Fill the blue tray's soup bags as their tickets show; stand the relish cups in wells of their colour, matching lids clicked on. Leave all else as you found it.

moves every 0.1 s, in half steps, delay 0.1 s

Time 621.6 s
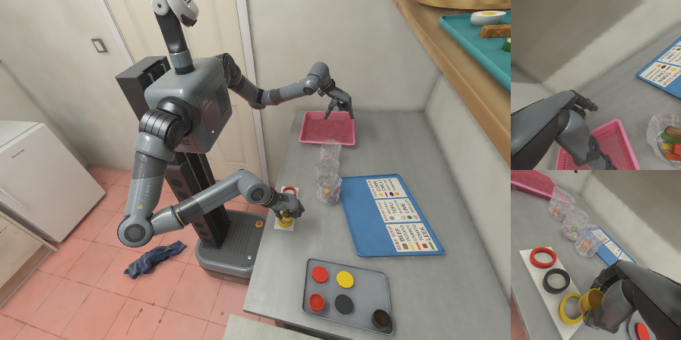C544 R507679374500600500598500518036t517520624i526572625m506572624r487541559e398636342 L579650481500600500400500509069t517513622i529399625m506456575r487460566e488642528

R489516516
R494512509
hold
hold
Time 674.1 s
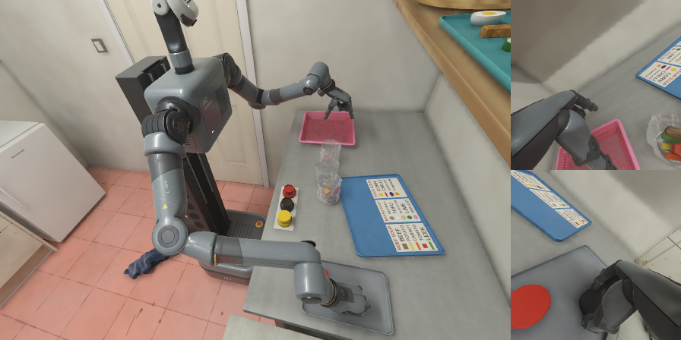C544 R541692302500600500600500496044t517514624i526576625m506575625r487540567e433628328 L578650481500600500400500509069t517513622i529399625m506456575r487460566e488642528

Rt500504499i500498499m500498499r500500499
Rt501506499i500496499m500496499r500500497
Rt501507499
Rt501509499i500495499m500496499r500500497
Rr500500497
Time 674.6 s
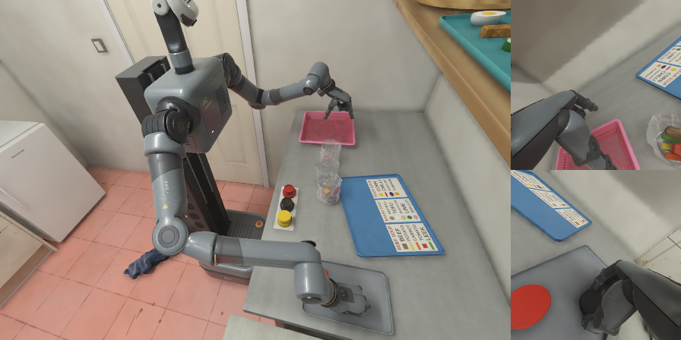C544 R541692302500600500600500496044t517514624i526575624m506574624r487540565e433628328 L578650481500600500400500509069t517513622i529399625m506456575r487460566e488642528

Rr500500497
Ri500495500r500500497
hold
Rr500501497
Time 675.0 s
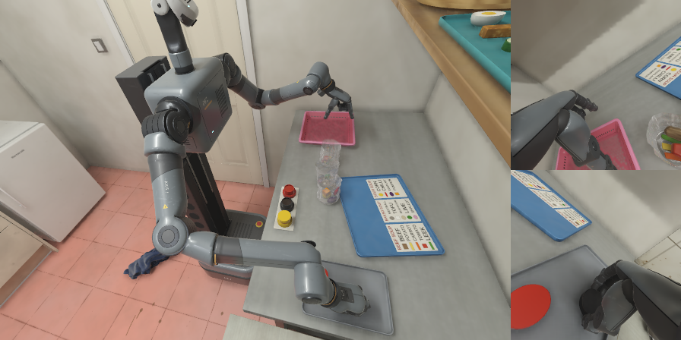C544 R541692302500600499600500496043t517515623i526575624m506574624r487540561e433628328 L578650481500600500400500509069t517513622i529399625m506456575r487460566e488642528

R500500500
R500484500
R500460500t500508499r500501498
R495434515
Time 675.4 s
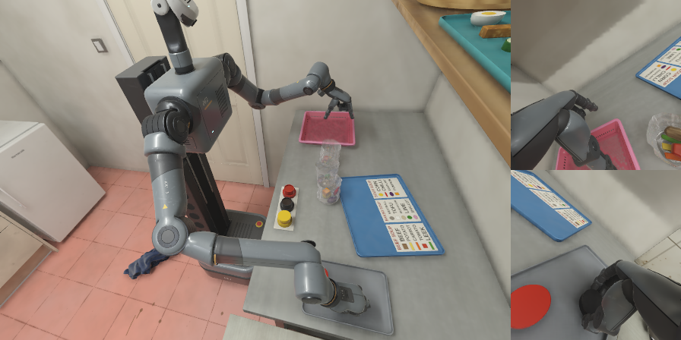C544 R541691302500600500600500496043t517515623i526575625m506574624r487541558e433627328 L578650481500600500400500509069t517513622i529399625m506456575r487460566e488642528

R487418540
R475434573500496500500
R466466602500490500500
R459490617502490502500
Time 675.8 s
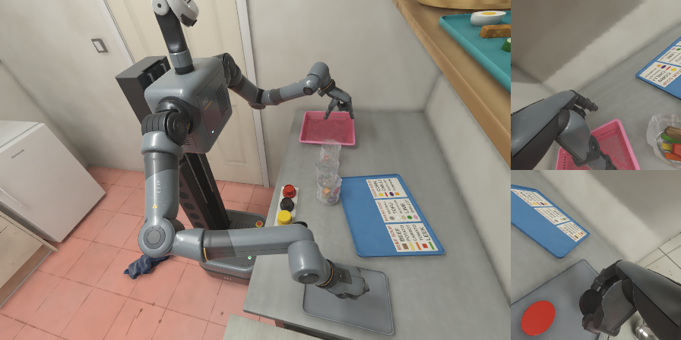C544 R538676311501600499600499497043t516514623i526575625m506574624r487542556e426624325 L578650481500600500400500509069t517513622i529399625m506456575r487460566e488642528

R461498621502490500500
R460500623502490500500
R460500625500492500500
R460498623500492500500
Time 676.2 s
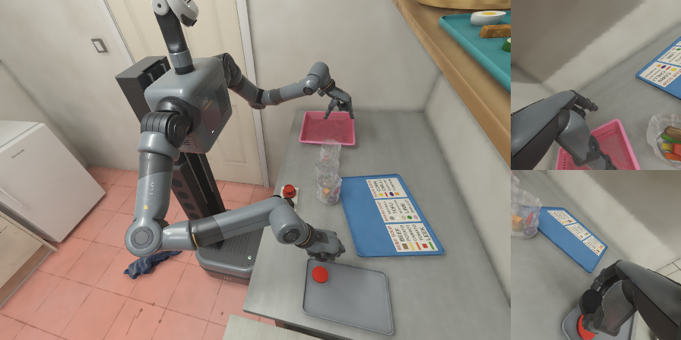C544 R529675337500600500600500504043t516514623i526575625m506574624r487542556e416626328 L578650481500600500400500509069t517513622i529399625m506456575r487460566e488642528

R460498623502490500500
R458500623502490502500
R459500621502492502500
R464498615502492500500
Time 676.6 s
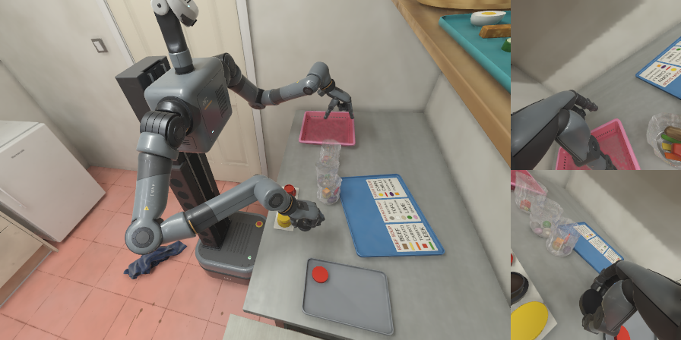C544 R520674364500600500599500511043t516514623i526575625m506574624r487542556e411632333 L578650481500600500400500509069t517513622i529399625m506456575r487460566e488642528

R467498606500492500500
R473500583500494500500
R482500556502494500500t502508499r500501500
R489500530
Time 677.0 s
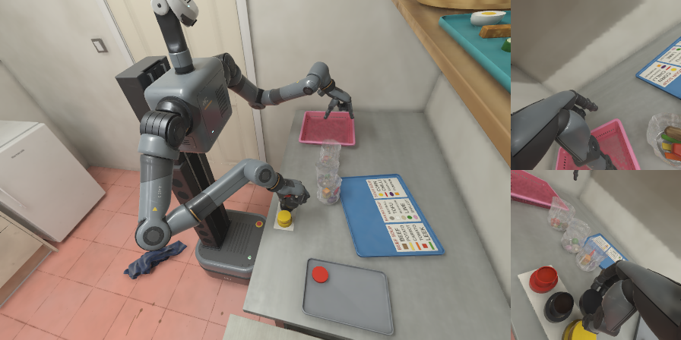C544 R514674384500600500599500515043t516514623i526575625m506574624r487542556e411638340 L578650481500600500400500509069t517513622i529399625m506456575r487460566e488642528

R496500511
hold
hold
hold
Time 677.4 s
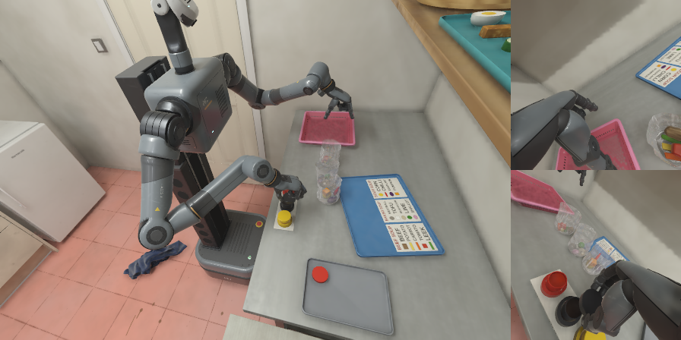C544 R512674390500600501598500517043t517514623i526575625m506574624r486543556e411639341 L578650481500600500400500509069t517513622i529399625m506456575r487460566e488642528

hold
hold
hold
Rt500508499
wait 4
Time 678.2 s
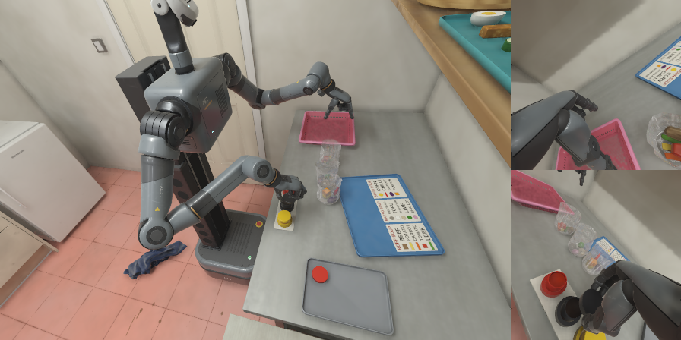C544 R512674390500600501598500517043t517514623i526575625m506574624r486543556e411639341 L578650481500600500400500509069t517513622i529399625m506456575r487460566e488642528

hold
R494516509
R489532518
R486538520
R489532514
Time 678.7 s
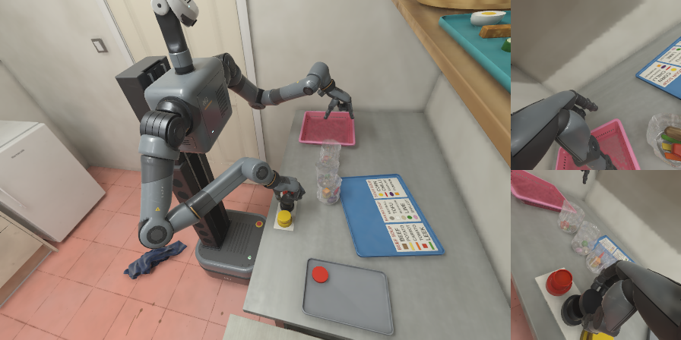C544 R510678392500600501598500517043t517514623i526575625m506574624r486543556e410640342 L578650481500600500400500509069t517513622i529399625m506456575r487460566e488642528

R495520507
hold
hold
R500500500
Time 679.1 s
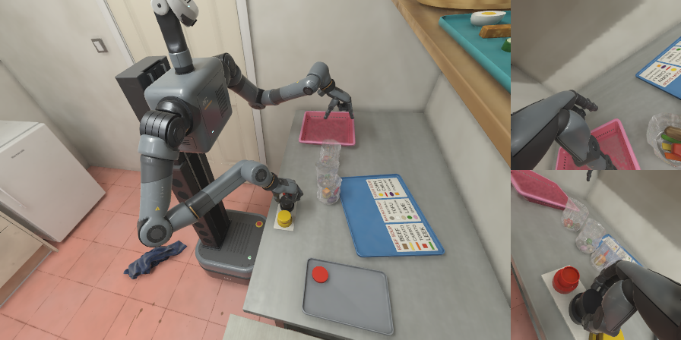C544 R509682394500600501598500517043t517514623i526575625m506574624r486543556e408641344 L578650481500600500400500509069t517513622i529399625m506456575r487460566e488642528

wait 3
R500504500
R500506500
R500508502
R500508502
R500508500
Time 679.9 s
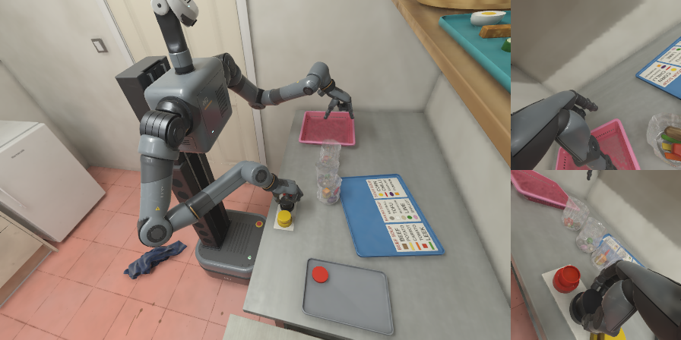C544 R509683394500600501598500517043t517514623i526575625m506574624r486543556e408641344 L578650481500600500400500509069t517513622i529399625m506456575r487460566e488642528

R500508500
R500508500
R500500500
hold
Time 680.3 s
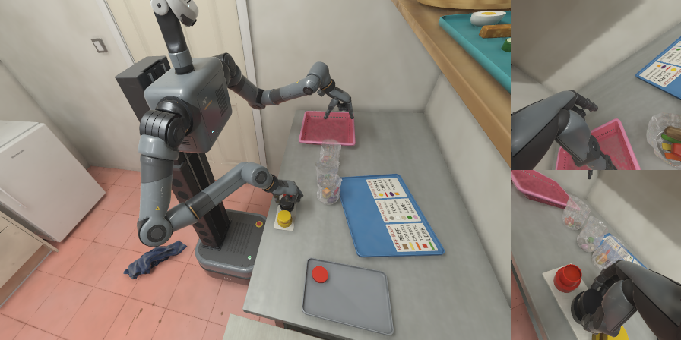C544 R509684394501600501598499517043t517514623i526574625m506574624r486543556e407642345 L578650481500600500400500509069t517513622i529399625m506456575r487460566e488642528

hold
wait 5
Rt500508500
Ri500496499
Rt500504500i500498500m500498500
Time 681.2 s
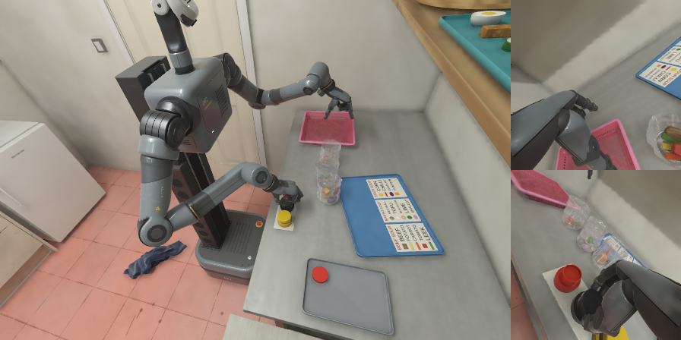C544 R509684394500600501598500517043t516514623i526574625m506574624r486543556e408642345 L578650481500600500400500509069t517513622i529399625m506456575r487460566e488642528

Rt500500499i500501500m500501500
Rt500499500
Rt500498500i500502500m500502500
Rt500498500i500502500m500502500
Rt500497500i500503500m500504500
Ri501507500m500507500r500498504
Rt501499500r500499505
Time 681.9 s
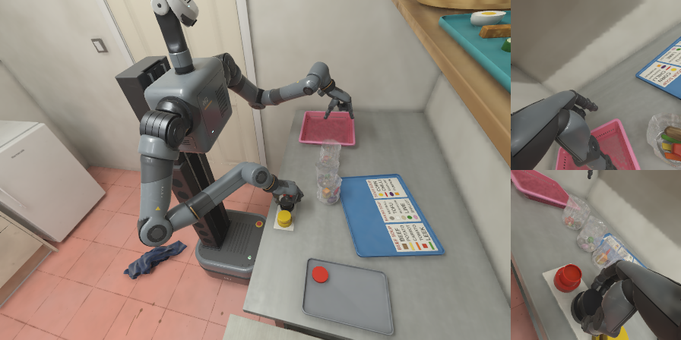C544 R509684394500600501598500517050t516511623i526577625m506577624r486543556e408642345 L578650481500600500400500509069t517513622i529399625m506456575r487460566e488642528

Ri500504500r500499505
Rr500499506
R500488500
R502472500r500499504
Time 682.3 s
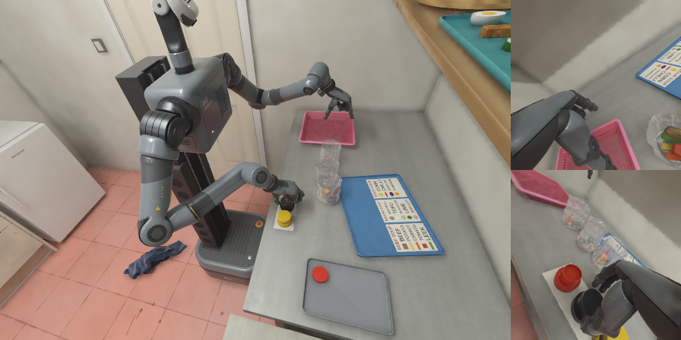C544 R509684394500600501598500517056t517510623i527583625m506583624r487541563e408642345 L578650481500600500400500509069t517513622i529399625m506456575r487460566e488642528

R518468501499500494500
R536480504500500486500
R540494505503500482500
R532506506502500486500
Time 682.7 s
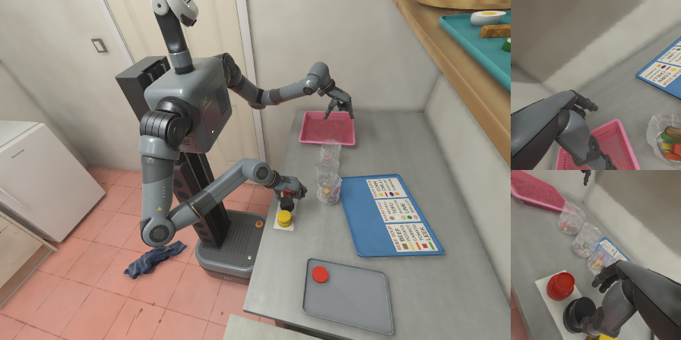C544 R513679394505600501598495517056t517510623i527583625m506583624r487540566e410642345 L578650481500600500400500509069t517513622i529399625m506456575r487460566e488642528

R518510503
R506510501501500496500
R500510500
R498514500t500501501
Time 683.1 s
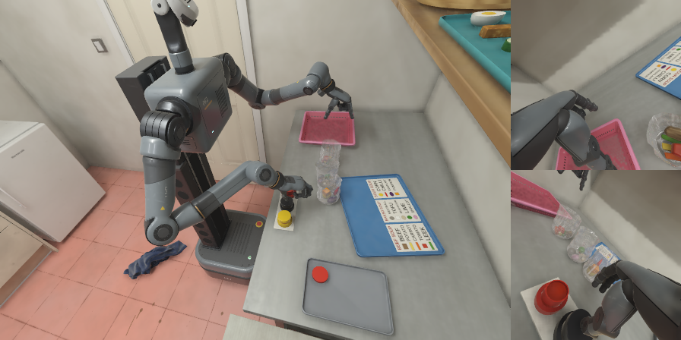C544 R518680395512599502598488517057t517509623i527583625m506583624r487540566e411644347 L578650481500600500400500509069t517513622i529399625m506456575r487460566e488642528

R500518498t500501501
R500522498
R498526498
R498530498t501502501
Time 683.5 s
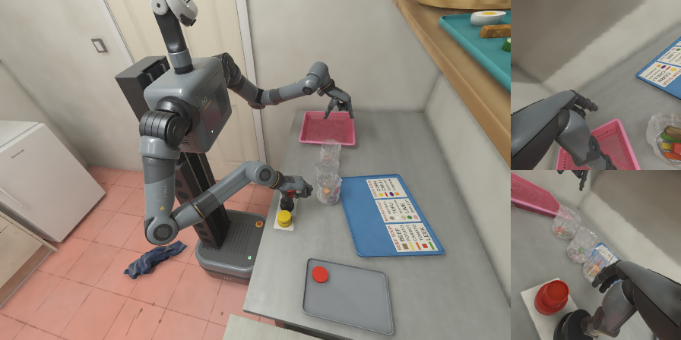C544 R518680395512599502598488517057t516509623i527583625m506583624r487540566e411644347 L578650481500600500400500509069t517513622i529399625m506456575r487460566e488642528

R499530496
hold
hold
Rt502502500
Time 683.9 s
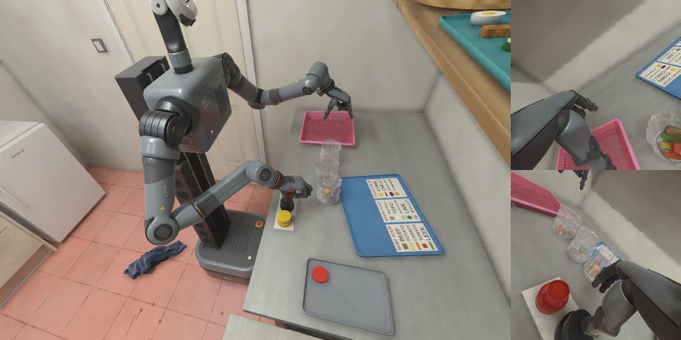C544 R518680395511599502598489518056t516510624i527583625m506583624r487540566e412644347 L578650481500600500400500509069t517513622i529399625m506456575r487460566e488642528

hold
hold
R499508492
R501474484500500498500m500501501
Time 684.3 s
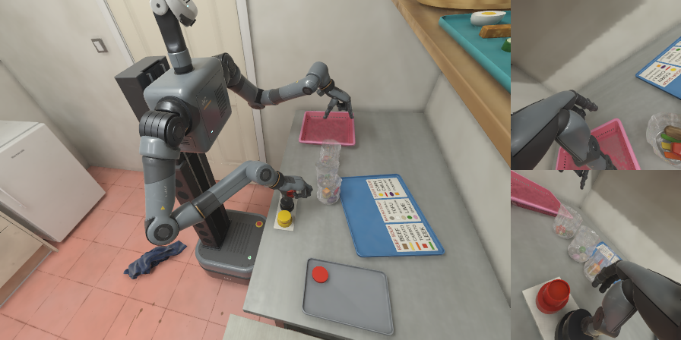C544 R518681395510599502598490518055t516511623i527583625m506583624r487540566e412644346 L578650481500600500400500509069t517513622i529399625m506456575r487460566e488642528

R505458470500510498500t501497501i500502500m500503501
R504466454500526500500t500496500
R504486432502540502500t499497500i500502500
R508498408502548502500
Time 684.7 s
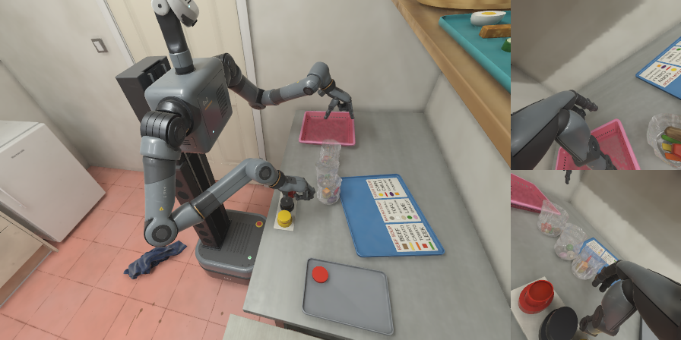C544 R519674387509600501599491505059t518509624i527585625m506585625r487540566e411643345 L579650481500600500400500509069t517513622i529399625m506456575r487460566e488642528

R513502393502554502500
R512504384501556504500e502508511
R512504382501558504500e513508508
R512502384501558504500
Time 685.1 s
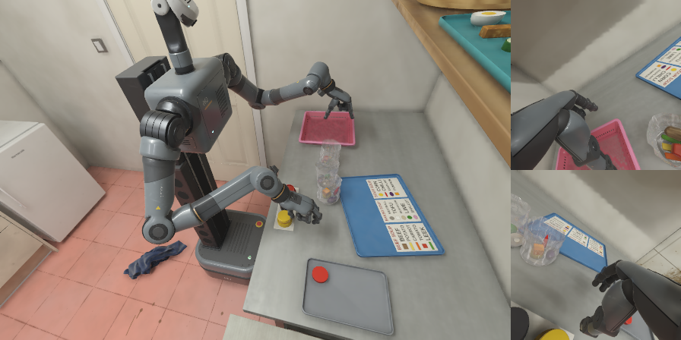C544 R521675367507600499595493470060t517509624i527585625m506586625r487540566e409645348 L578650481500600500400500509069t517513622i529399625m506456575r487460566e488642528

R512502384501558504500
R512502382501558504500
R514502385501556504500
R513502393501552504500e554502493
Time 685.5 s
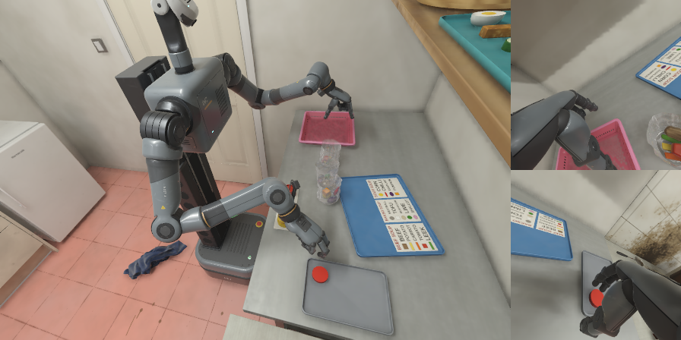C544 R523675341503600499574497433060t517509624i527585625m506586625r487540566e415647351 L578650481500600500400500509069t517513622i529399625m506456575r487460566e488642528

R509500412501544504500
R507500436499532504500
R504500464500518502500
hold
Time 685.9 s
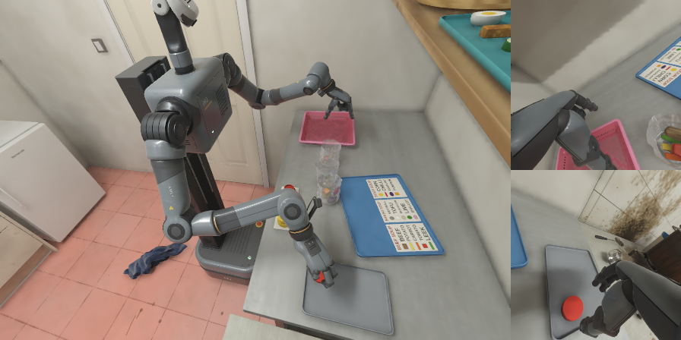C544 R526676321500600500547500412060t517509624i527585625m506586625r487540566e425648350 L578650481500600500400500509069t517513622i529399625m506456575r487460566e488642528

R500500498
R500500500
hold
hold
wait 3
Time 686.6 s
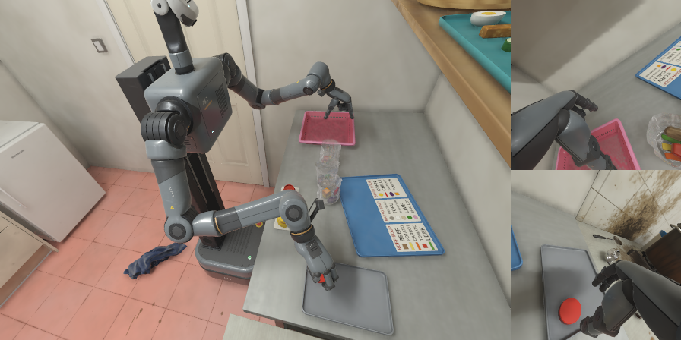C544 R526676320500600500546500411060t517509624i527585625m506586625r487540566e426648350 L578650481500600500400500509069t517513622i529399625m506456575r487460566e488642528

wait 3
R507522509
R513544517500502500500
R513554519
R511554516
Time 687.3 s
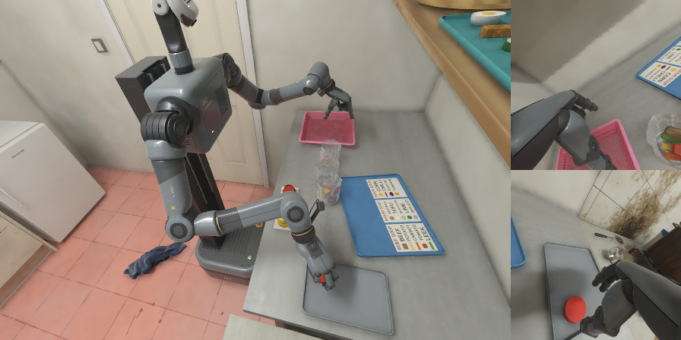C544 R527680322500600500546500411060t517509624i527585625m506586625r487540566e427649351 L578650481500600500400500509069t517513622i529399625m506456575r487460566e488642528

R507546509
R502538502
R500522500
hold
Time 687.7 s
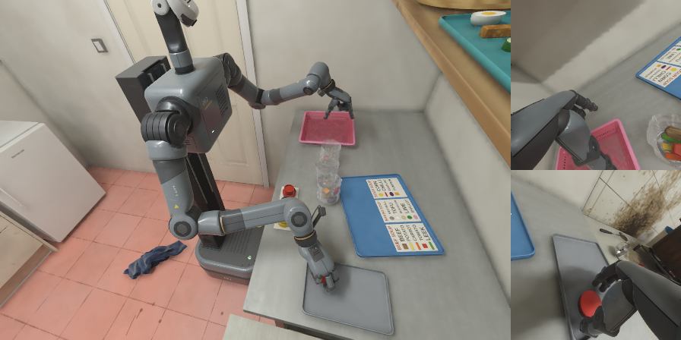C544 R528691324500600500545500411060t517509624i527585625m506586625r487540566e427650354 L578650481500600500400500509069t517513622i529399625m506456575r487460566e488642528

hold
Rt500502500i500498500m500497500
R498500500t500508500i499492500m500491500
Rt500511500i499489500m500488500
Rt500511500i499489500m500489500
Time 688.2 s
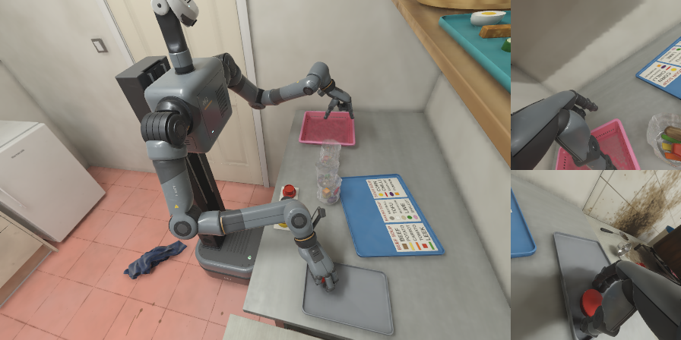C544 R529691324500600500546500411055t517511624i527583625m506582625r487540566e427650354 L578650481500600500400500509069t517513622i529399625m506456575r487460566e488642528

Rt500499500i499495500m500497500
Rt500501500i500499500m500498499
Rt501507499i500499499m500497498r500500498
Rt501510498i500498499r500500497
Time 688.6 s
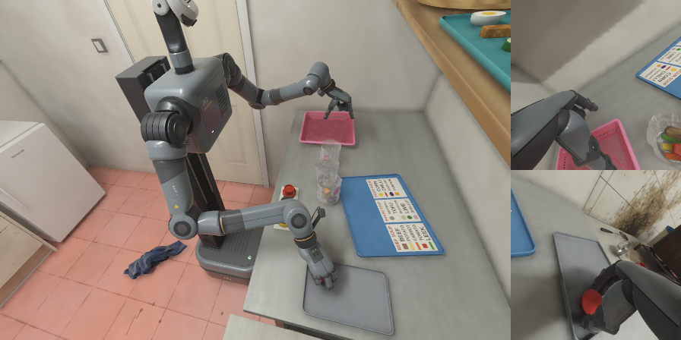C544 R528691324500600500546500411046t517513624i526575625m506576625r487540566e427650354 L578650481500600500400500509069t517513622i529399625m506456575r487460566e488642528

Rt501510498i500496499m500495499
Rr500500497
Rt500508499r500500497
hold
